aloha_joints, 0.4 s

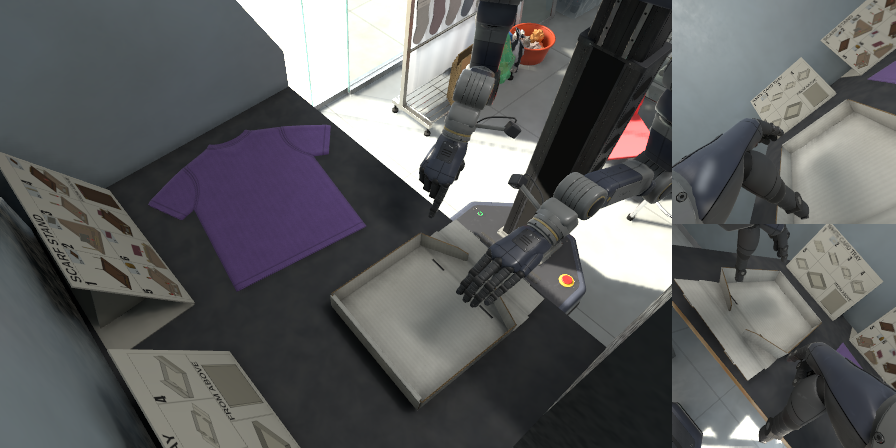R joints -34 -1 3 124 -7 -88 11, 364 -55 848, -4 -1 -100, 95 30 -4, 72, tips 15 -13 123, 16 105 124, 6 43 74, -10 40 66, -21 39 60. L joints -13 -8 5 118 -6 -43 7, 495 157 886, 50 -2 -86, -86 5 -50, 96, tips 15 12 123, 21 -106 124, 4 -106 125, -12 -107 122, -28 -104 103. Torso joints 559. Base. Camera 970 356 1738, -34 -47 -82, -77 64 -4
[-0.230, -0.134, 0.093, 2.060, -0.107, -0.755, 0.114, 1.00, 0.015, 0.012, 0.123, 0.021, -0.106, 0.124, 0.004, -0.106, 0.125, -0.012, -0.107, 0.122, -0.028, -0.104, 0.103, -0.587, -0.020, 0.060, 2.163, -0.123, -1.544, 0.185, 0.75, 0.015, -0.013, 0.123, 0.016, 0.105, 0.124, 0.006, 0.043, 0.074, -0.010, 0.040, 0.066, -0.021, 0.039, 0.060, 0.559, 0.000, 0.000, 0.000]

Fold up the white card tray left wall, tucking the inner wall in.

[-0.148, -0.546, -0.027, 2.180, -0.307, -0.399, 0.298, 1.00, 0.015, 0.012, 0.123, 0.021, -0.106, 0.124, 0.004, -0.107, 0.125, -0.012, -0.107, 0.121, -0.028, -0.104, 0.102, -0.557, 0.100, 0.076, 2.091, 0.059, -1.551, -0.093, 0.74, 0.015, -0.012, 0.123, 0.016, 0.105, 0.124, 0.006, 0.043, 0.074, -0.010, 0.040, 0.066, -0.021, 0.039, 0.059, 0.559, 0.000, 0.000, 0.000]
